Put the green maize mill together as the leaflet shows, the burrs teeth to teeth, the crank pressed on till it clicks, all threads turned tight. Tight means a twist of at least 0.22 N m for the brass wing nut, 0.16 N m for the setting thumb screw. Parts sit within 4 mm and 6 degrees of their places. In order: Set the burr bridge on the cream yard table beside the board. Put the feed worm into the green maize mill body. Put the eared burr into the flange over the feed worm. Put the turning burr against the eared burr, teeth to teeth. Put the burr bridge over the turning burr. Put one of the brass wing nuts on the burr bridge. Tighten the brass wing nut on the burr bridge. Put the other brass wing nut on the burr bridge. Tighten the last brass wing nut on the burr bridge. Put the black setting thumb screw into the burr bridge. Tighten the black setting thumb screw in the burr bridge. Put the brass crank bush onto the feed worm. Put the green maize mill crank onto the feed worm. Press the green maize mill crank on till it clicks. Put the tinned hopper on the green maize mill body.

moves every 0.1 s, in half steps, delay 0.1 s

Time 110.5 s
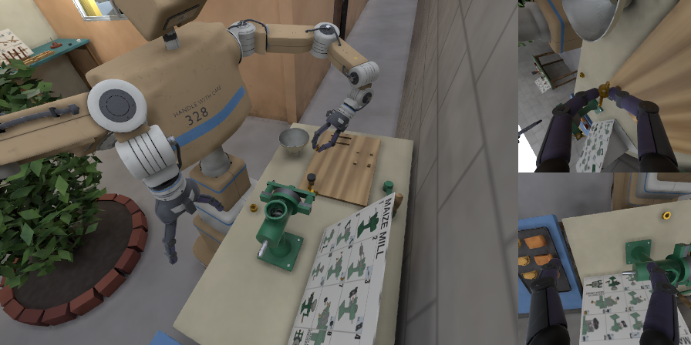C546 R449614319500600500558500581126t500426646i500574647e397537307 L533659427432564464565575511011t500513646i500485646e546585488

L451484458496472532500
L452486461496474532500
L453486459496472532500
L453484459496472532500
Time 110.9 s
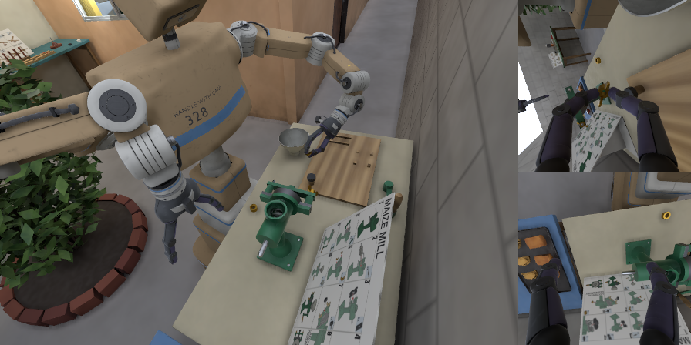C546 R449614319500600500558500581126t500426646i500574647e397537307 L523656418428548450544588520011t500513646i500485646e543595494

L451484458496472532500
L451486458496472532500
L451486458496472532500
L451486458496472532500
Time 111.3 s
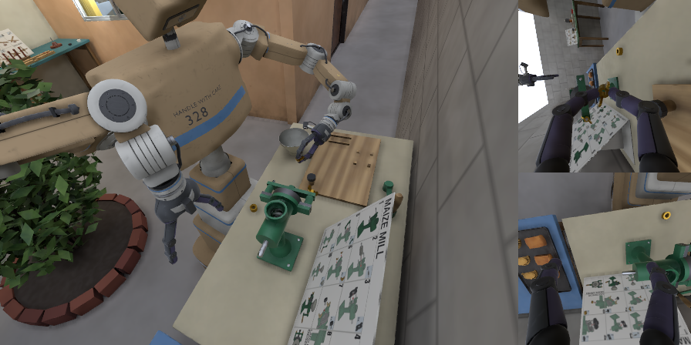C546 R449614319500600500558500581126t500426646i500574647e397537307 L514653408430531435519595525011t500513646i500485646e537605500

L449486456496472532500
L451488456496472530500
L451488456496470530500
L449488456496470532500
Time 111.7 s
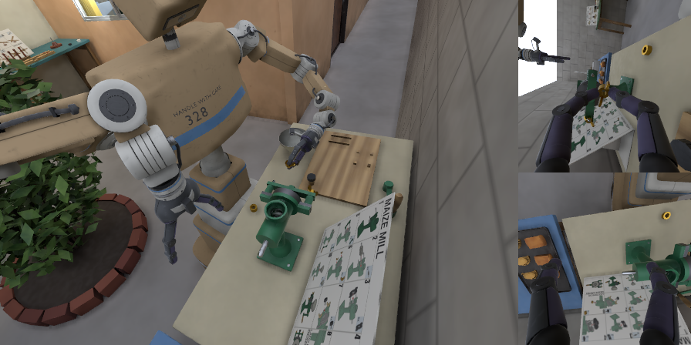C546 R449614319500600500558500581126t500426646i500574647e397537307 L504650399438515423493597524011t500513646i500485646e529617504

L453488457494472530500
L459490458495476526500
L472494466498484516500
L481496477
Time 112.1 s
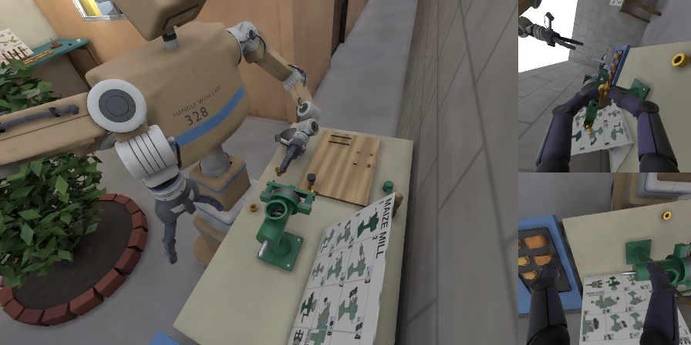C546 R449614319500600500558500581126t500426646i500574647e397537307 L496648390452501412469593518011t500513646i500485646e518627505

L493496488
L495498495
hold
hold
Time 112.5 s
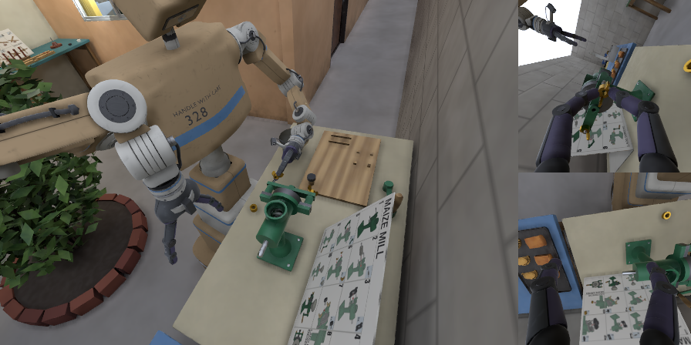C546 R449614319500600500558500581126t500426646i500574647e397537307 L494647386455500411466592517011t500513646i500485646e515629503

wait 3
L499498504
hold
hold
L499498502
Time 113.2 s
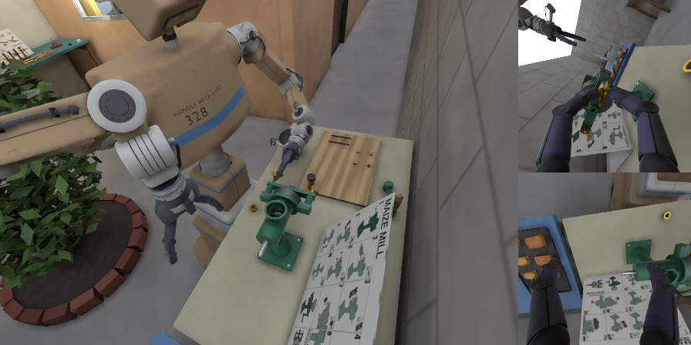C546 R449614319500600500558500581126t500426646i500574647e397537307 L494648386455500411466592517011t500513646i500485646e515629503

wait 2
L497496495498500501500
L494496490498498501500
L493496488498498501500
L494498490
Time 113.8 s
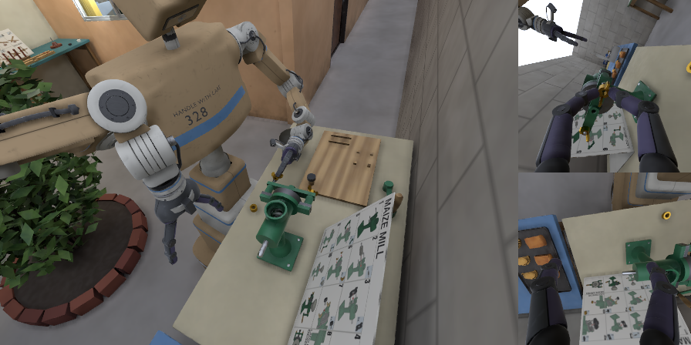C546 R449614319500600500558500581126t500426646i500574647e397537307 L493647385455499411465592516011t500513646i500485646e515630502

L494498492
L494498492
L492496490
L492496490
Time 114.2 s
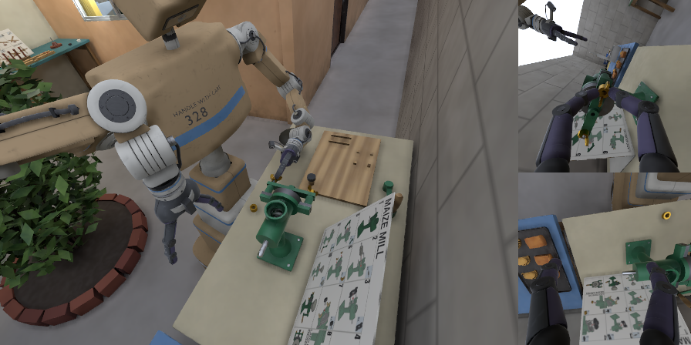C546 R449614319500600500558500581126t500426646i500574647e397537307 L492648383456498410465592515011t500513646i500485646e514631500

L494498490
L494498492498500493500
L495498495480498458500
L498498499460498422500
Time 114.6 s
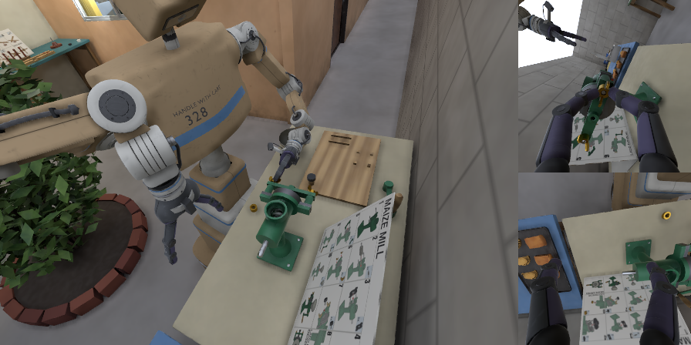C546 R449614319500600500558500581126t500426646i500574647e397537307 L491648381455498410466593515011t500513646i500485646e514632498

L498498501450498400500
L498498501451498401500
L498498501469498436500
L498500501489500472500
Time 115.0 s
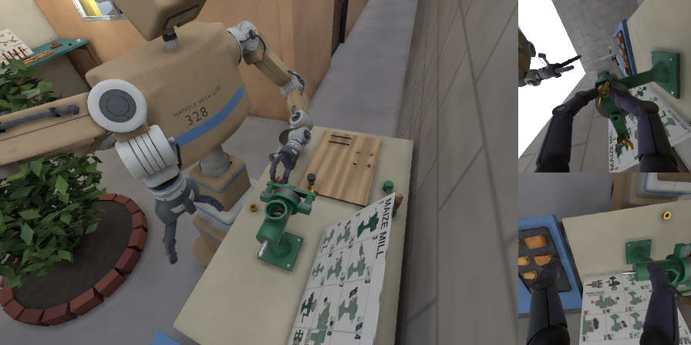C546 R449614319500600500558500581126t500426646i500574647e397537307 L491647380456498410532593482012t500513646i500485646e517630498

hold
L496500501500500500500
hold
hold
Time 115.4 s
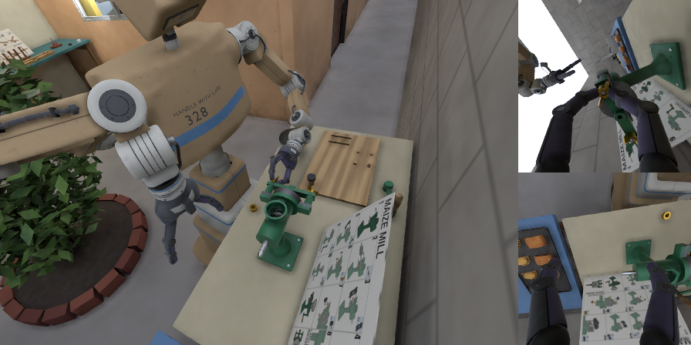C546 R449614319500600500558500581126t500426646i500574647e397537307 L491647380456498410538590479011t500513646i500485646e518629498

Lt500491497i500515494
Lt500497499i500505498
Lt500501500i500499500
Lt500503500i500497500
Lt500505500i500496500
Lt500513500i500488500
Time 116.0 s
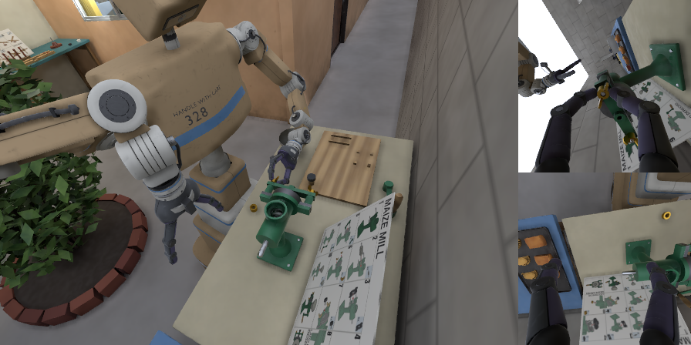C546 R449614319500600500558500581126t500426646i500574647e397537307 L491648380456498410537590479017t500515646i500482646e517629498

Li500491500
hold
Li500499500
hold
L501496504
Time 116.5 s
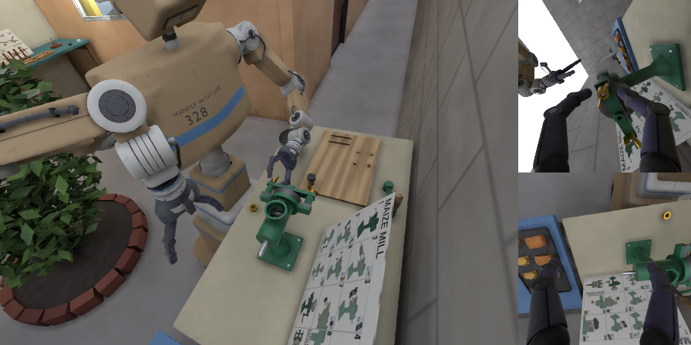C546 R449614319500600500558500581126t500426646i500574647e397537307 L491648380456498410537591480038t500527646i500473647e517629498

L501488513
L501482521502498499500
L499486518
L499492510
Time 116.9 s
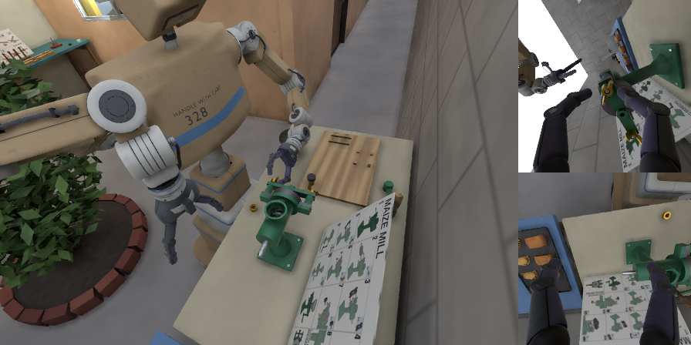C546 R449614319500600500558500581126t500426646i500574647e397537307 L491646382456499410538591480038t500527646i500473647e518629500

hold
hold
L509482496
L519464492
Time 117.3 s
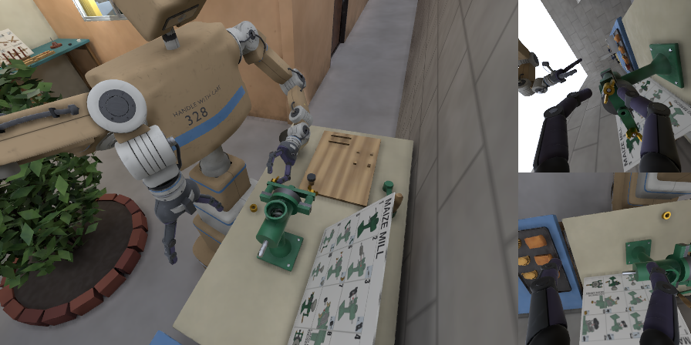C546 R449614319500600500558500581126t500426646i500574647e397537307 L492645383457499410538591481038t500528646i500473647e518628501

L509452498
L488452507
L469466517
L458484520
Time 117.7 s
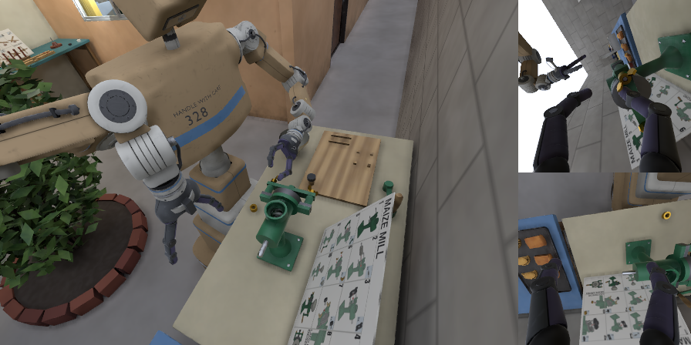C546 R449614319500600500558500581126t500426646i500574647e397537307 L493638382457500410538591481040t500530646i500473647e520626502

L455510521t500497500
L464532518t500496500e486510507
L483546508t500498500
L510546494
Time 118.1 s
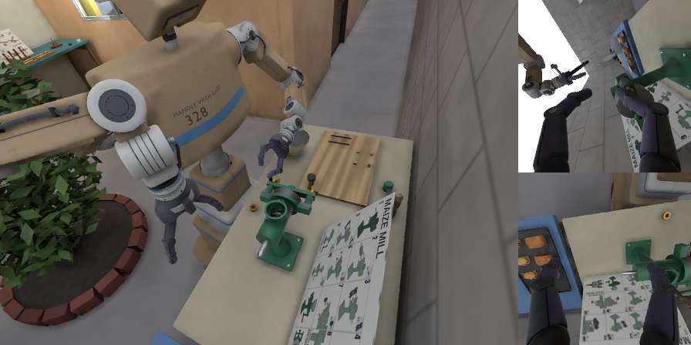C546 R448614319500600500558500581126t500426646i500574647e397537307 L485640386457499410538590481035t500525646i500473647e517627505

L529532485t500503500
L540512480t500505501
L540484480t500505501
L533464486t500505501
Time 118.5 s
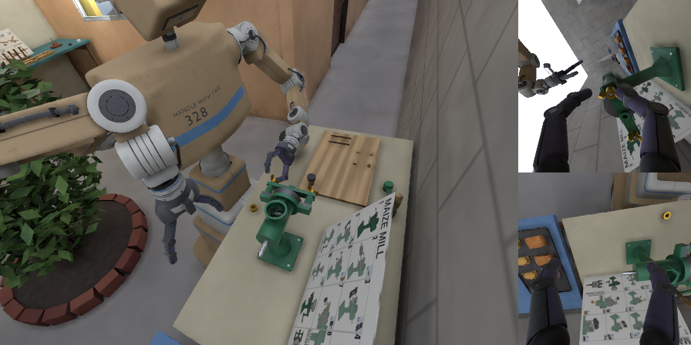C546 R449614319500600500558500581126t500426646i500574647e397537307 L490645384456499410538591481035t500525645i500473647e518628502

L513450497
L490450508
L469462517t500498499
L458484520t500496499
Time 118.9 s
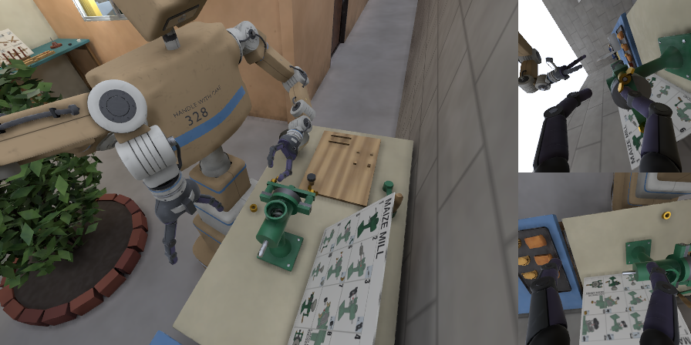C546 R449614319500600500558500581126t500426646i500574647e397537307 L492637383457500410538591481043t500533647i500473647e521626502

L456510519t500494499
L462532517t500494499
L481544508t500496499
L507548498
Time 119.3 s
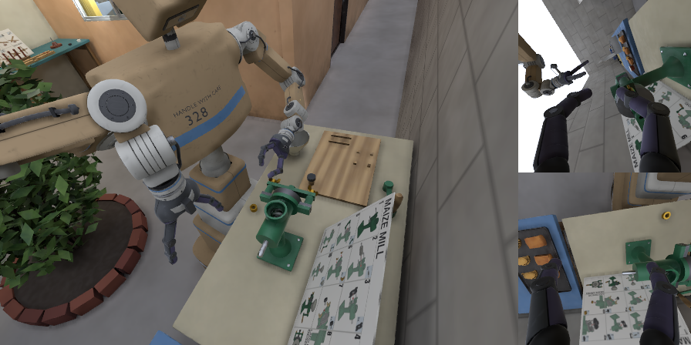C546 R449614319500600500558500581126t500426646i500574647e397537307 L485639386457499410538590481035t500525645i500473647e517627505

L528534487t500502501
L540512480t500504502
L540486480t500505502
L533464486t500505501
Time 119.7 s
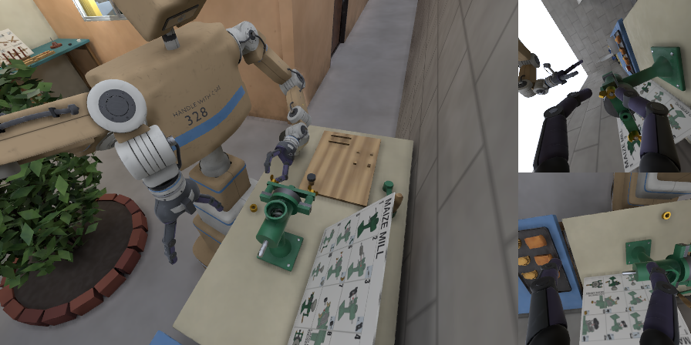C546 R449614319500600500558500581126t500426646i500574647e397537307 L491645383456499410538591481036t500525646i500473647e517629502

L512450495
L490450506
L467464516
L455484521t500496500
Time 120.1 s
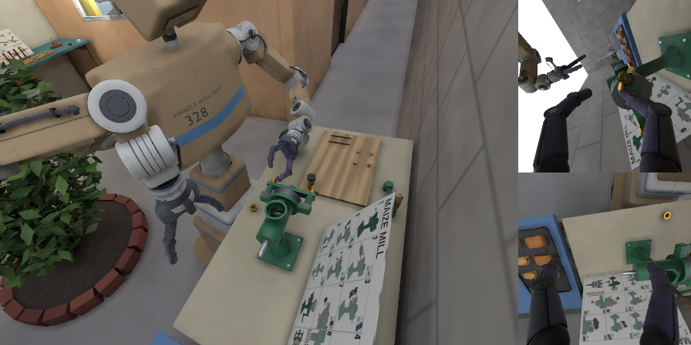C546 R449614319500600500558500581126t500426646i500574647e397537307 L492637382457500410538591481042t500532647i500473647e520626501

L457512522
L466532518t500495499
L483546508
L507548496
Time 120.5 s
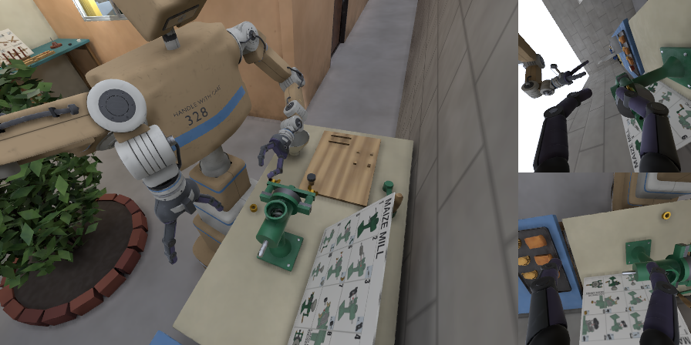C546 R448614319500600500558500581126t500426646i500574647e397537307 L485639386457499410538590481035t500525646i500473647e517628505

L529534485t500503501
L540512480t500505501
L540484481t500505501
L533464486t500505501
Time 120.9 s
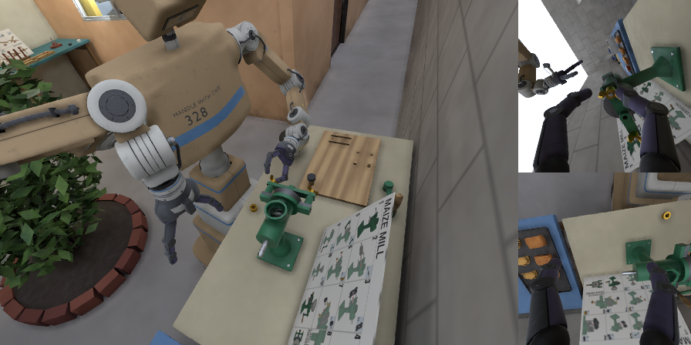C546 R449614319500600500558500581126t500426646i500574647e397537307 L489645383456499410538591481035t500524646i500473647e517629501

L511450497
L488450507e514486510
L467464516t500498499
L455484521t500496499
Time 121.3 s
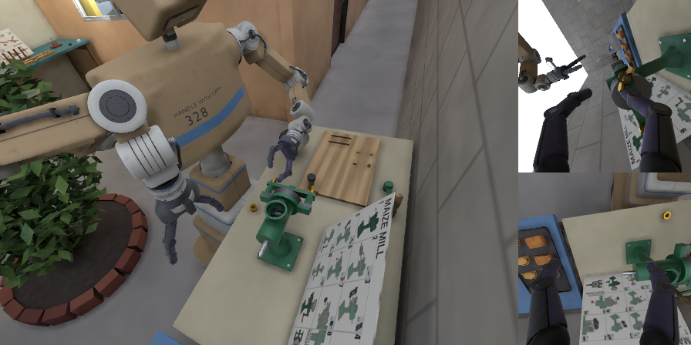C546 R449614319500600500558500581126t500426646i500574647e397537307 L493638382457500410538591481043t500532647i500473647e520626501

L455510521t500495499
L464532518t500495499
L486544507t500497500
L507548496
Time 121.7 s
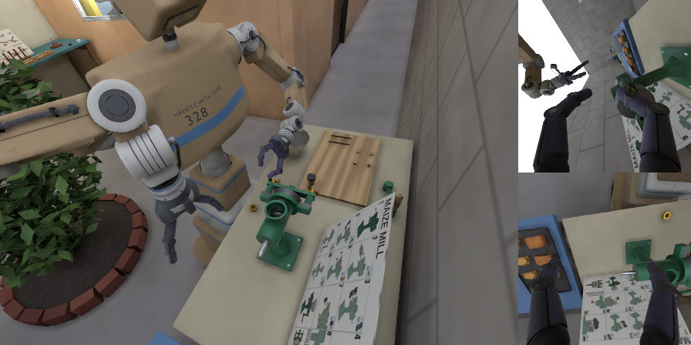C546 R448614319500600500558500581126t500426646i500574647e397537307 L485639385457499410538590481036t500525645i500473647e518628504

L528532487t500502501
L538512483t500505501
L528500487
L514496493t500505501
